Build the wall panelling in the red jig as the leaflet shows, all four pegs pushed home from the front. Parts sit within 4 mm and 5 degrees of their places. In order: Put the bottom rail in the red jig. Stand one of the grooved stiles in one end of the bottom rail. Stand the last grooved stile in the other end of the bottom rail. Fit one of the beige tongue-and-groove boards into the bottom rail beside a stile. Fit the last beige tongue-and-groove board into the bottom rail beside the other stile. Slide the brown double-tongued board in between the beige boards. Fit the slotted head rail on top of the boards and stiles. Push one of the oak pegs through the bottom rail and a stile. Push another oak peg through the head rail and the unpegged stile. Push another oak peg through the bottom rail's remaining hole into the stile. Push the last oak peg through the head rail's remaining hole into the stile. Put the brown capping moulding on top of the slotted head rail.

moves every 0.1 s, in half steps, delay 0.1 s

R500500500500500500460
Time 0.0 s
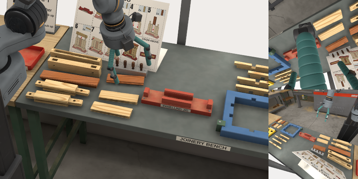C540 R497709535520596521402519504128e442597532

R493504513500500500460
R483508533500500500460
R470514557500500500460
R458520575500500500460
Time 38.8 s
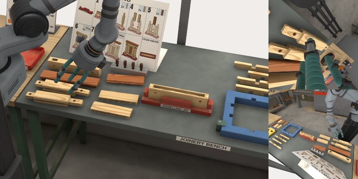C540 R435752564441580510461482410061e483635558

R461520502484526527500
R475518501488520518500
R488512500494512511500
R496506499
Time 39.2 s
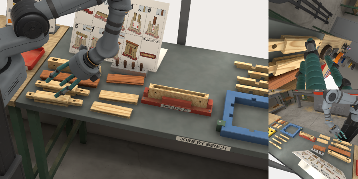C540 R428755564430570513451466420061e487645557

R500502500500502500500
hold
hold
R490512500
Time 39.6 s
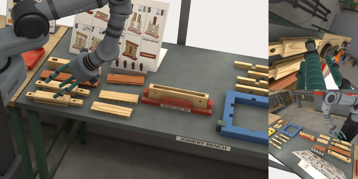C540 R427756565429569514449464422061e488647556

R479524502498500500500
R479530504
R487532503
R492530500500500500500
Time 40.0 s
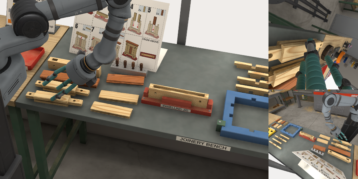C540 R424761565429569513449463422061e488651558

R494530501
R496528501
R496524501
R498514502
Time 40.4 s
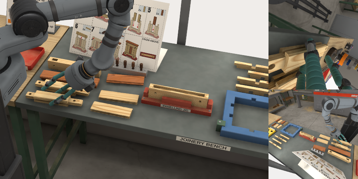C540 R422768565429569513450463422061e488660559

hold
hold
R500502500500500500490
R500502500500500500490
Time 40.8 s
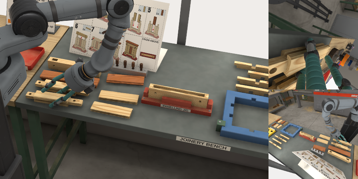C540 R422769565429569514449463422061e488660560

R500502500500500500490
R498500498500500500488
hold
R500500500
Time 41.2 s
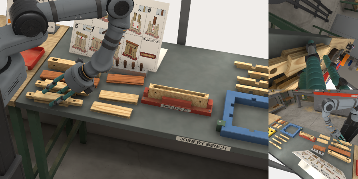C540 R422769565429569514449463422048e488661559

R500496502500500500496
R500476500
R498454500
R500444500
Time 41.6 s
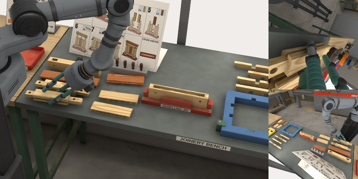C540 R422766565429569514449464422047e488658559

R498446500
R498466500
hold
hold
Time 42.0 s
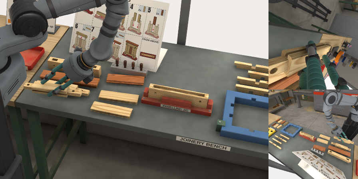C540 R422756565429569514449464422047e486647559

hold
R510492502511498498500
R522484504522494494500
R540476504533492488500
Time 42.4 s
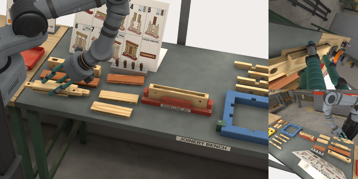C540 R424755566430569518450471418047e487646556

R558472508542490484500
R571472511545488481500
R580472510543488478500
R585472511542488476500
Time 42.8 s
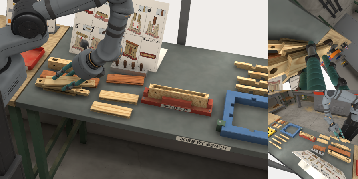C540 R439749568438570535456506410047e488638542

R589474512541488472500
R589474512539488469500
R590476510537488467500
R592476511534488464500
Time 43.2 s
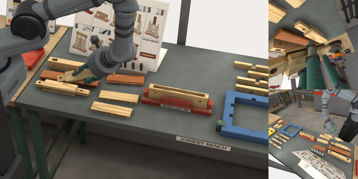C540 R458743571450570550471541413047e487632533

R594476511532488462500
R594476511529488459500
R594476509527488457500
R594478509523488456500
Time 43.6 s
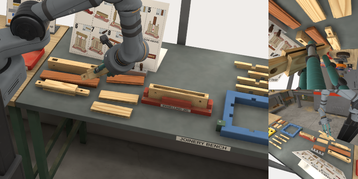C540 R479738573466571562495564424047e486630528

R594478509519488455500
R594480509516488452500
R590480508512488451500
R590482508508488451500
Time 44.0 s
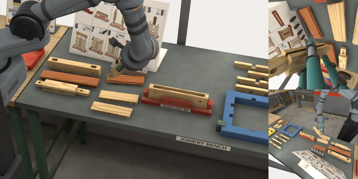C540 R497734575482571568522570433047e485628526

R587484505506488450500
R585486503502486449500
R581488502498486451500
R569494502496488452500
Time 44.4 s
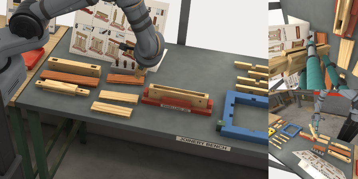C540 R518730576503572570557555440047e483628527

R555498499495490456500
R536502495495492466500
R517506495494494478500
R507504497496498489500
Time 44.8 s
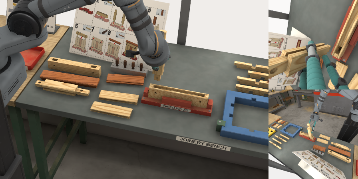C540 R527731576518571568573536443047e482629529

hold
hold
hold
R498500498
R497500493
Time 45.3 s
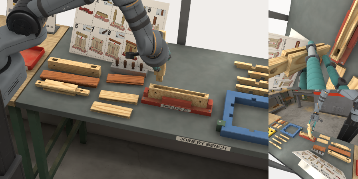C540 R527731576519572567574535442047e481628529

R496500489
R496500489502498502500
R496500489
R496500489
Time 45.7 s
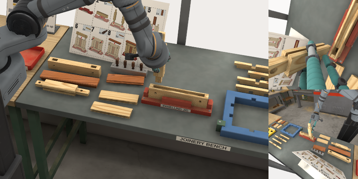C540 R526731574517571568574536443047e481628528

R496500489
R496500489
R496500489
R496500489
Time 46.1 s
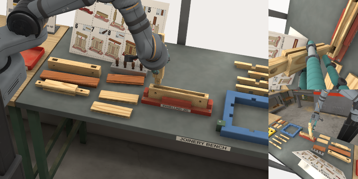C540 R526731571518571568574536443047e481628526

R496502489500498502500
R494502489
R496502491
R497506493
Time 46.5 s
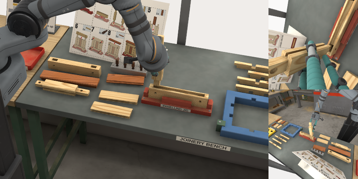C540 R525731569516572568574536444047e482628524

R498510498
R500510498
R500510498
R500510500
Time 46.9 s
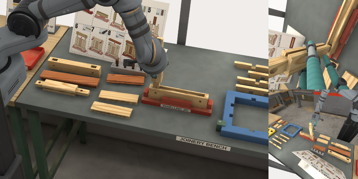C540 R525733568516572568574536444047e482630523

R500512500
R500512500
R498510500
R498510500
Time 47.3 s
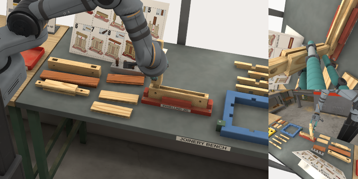C540 R525736568516572568574536444047e483632523

R500510500
R500512500
R500512500
R500510500
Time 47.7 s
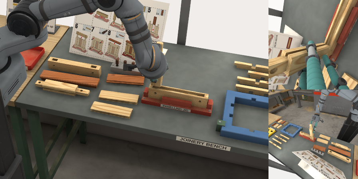C540 R525739568516572568574536444047e484634523

R500510500
R498510500
R500510500
R500510500
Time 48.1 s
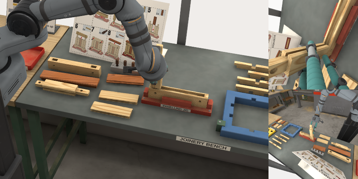C540 R525741568516572568574536444047e485636523

R500510500
hold
hold
R500500500
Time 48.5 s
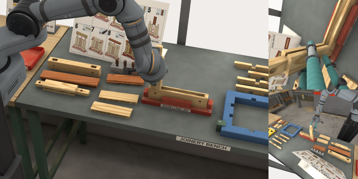C540 R524742568517571568574536444047e485637523

hold
hold
hold
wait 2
R500500500500500500513
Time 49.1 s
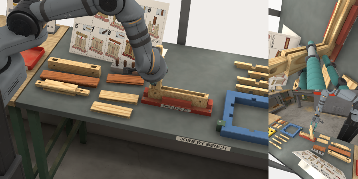C540 R525742568516572568574536444047e485637523

hold
hold
hold
hold
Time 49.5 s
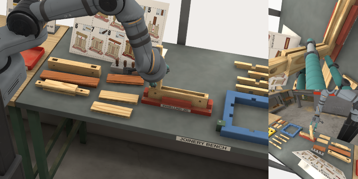C540 R525742568516572568574536444060e485637523

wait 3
R495484483
R491466465500500500493
R480456449501496504500
R465458444502490509500
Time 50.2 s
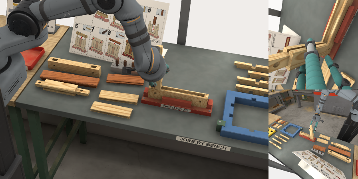C540 R524738565517572568574536443060e483633520

R436478454503482515500
R408500473503476523500
R393512492503472527500
R391518506501472527500
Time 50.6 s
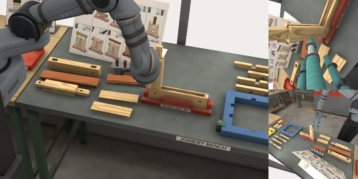C540 R508733555498571570576547455053e482629511

R391522514497474524500
R392524519495474524500
R393524523493474523500
R395526525493474523500
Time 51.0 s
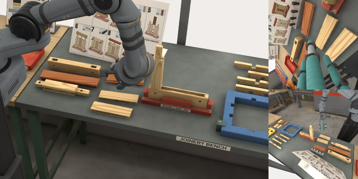C540 R484738557473570566574559468053e484631515

R398526528491474523500
R402526531488474520500
R403528533486474518500
R405530536485474515500
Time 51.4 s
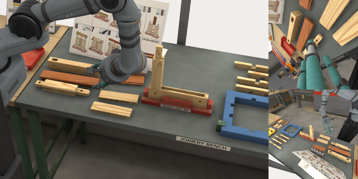C540 R462743563450569553569568477053e486636528

R408532540485474515500
R411532545483474515500
R423534549483476513500
R437534550484478509500
